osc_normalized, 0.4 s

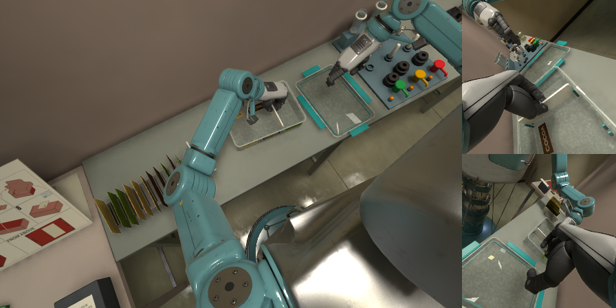R 429 -235 141, 0 0 -100, -8 100 0, 36, tips 15 12 112, 15 82 113, 6 44 74. L 470 -49 56, 0 -6 -100, -4 100 -6, 0, tips 15 -39 124, 22 -52 126, 4 -54 124. Base. Camera 134 204 786, 32 -9 -94, -40 -91 -5

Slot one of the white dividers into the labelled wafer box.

[0.000, 0.000, 0.000, 0.000, 0.000, 0.000, 0.24, 0.000, 0.000, 0.000, 0.000, 0.000, 0.000, 0.000, 0.000, 0.000, 0.000, 0.001, -0.062, 0.000, 0.000, 0.000, 0.99, 0.000, 0.000, 0.000, 0.000, 0.000, 0.000, 0.000, 0.000, 0.000, 0.000, 0.000, 0.000]
